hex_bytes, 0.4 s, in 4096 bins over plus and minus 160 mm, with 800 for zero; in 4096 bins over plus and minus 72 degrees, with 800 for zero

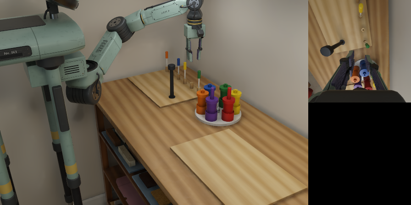R 165 539 1513, 0 100 0, 97 0 24, 30. Base. Camera 747, -2 45 89, 100 3 0

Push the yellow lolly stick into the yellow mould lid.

C7B8298688047FC7DFC0B800800800
